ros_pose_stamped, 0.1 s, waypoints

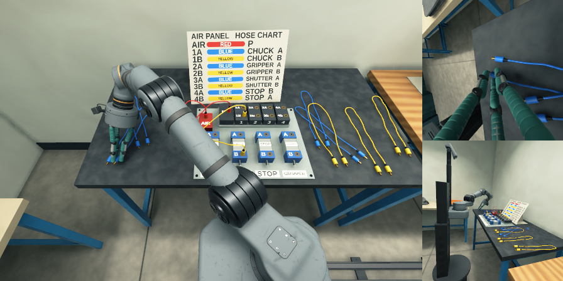R 395 518 35, -52 28 -81, 76 58 -29, 17. Base. Head 0 55. Camera 13 169 689, 57 0 -82, 0 -100 0
pose: {position: {x: 0.3948, y: 0.5180, z: 0.0352}, orientation: {x: -0.458, y: -0.833, z: 0.005, w: 0.309}}
gripper: {position: 0.0166}
base: {forward: 0.0000, left: 0.0000, turn_left: 0.000}
head: {pan: -0.002, tilt: 0.960}

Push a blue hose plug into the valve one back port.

pose: {position: {x: 0.3918, y: 0.5080, z: 0.0732}, orientation: {x: -0.461, y: -0.832, z: 0.004, w: 0.309}}
gripper: {position: 0.0000}
base: {forward: 0.0000, left: 0.0002, turn_left: 0.000}
head: {pan: -0.009, tilt: 0.960}
